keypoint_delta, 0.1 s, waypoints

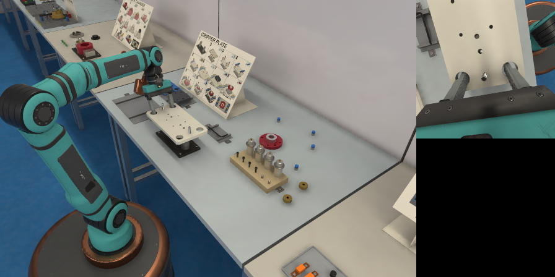R -192 754 1216, 19 94 -29, -83 0 -56, 74. Base. Camera 1700, 0 59 80, 100 1 0

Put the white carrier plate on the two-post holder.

R499511502494498490510498502 B500499500
